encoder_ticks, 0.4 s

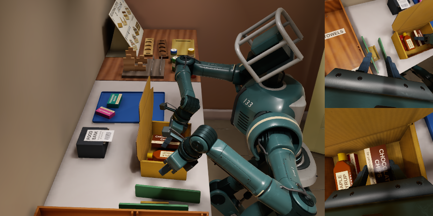R joints 93 16 -93 113 -115 93 103, 429 1 48, 46 -3 -89, -8 -100 -1, 58. L joints 4 92 27 114 -70 82 -7, 407 360 224, 47 -34 -82, -58 -81 0, 41. Torso joints 277. Base. Camera 380 1213 1005, 4 -84 -55, -100 -5 -1
3107,2224,994,3337,743,3103,3215,58,2093,3098,2351,3344,1255,2978,1970,41,277,0,0,2048

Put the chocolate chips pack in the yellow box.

3078,2222,965,3330,703,3081,3222,71,2093,3097,2351,3344,1255,2978,1970,41,277,0,0,2048
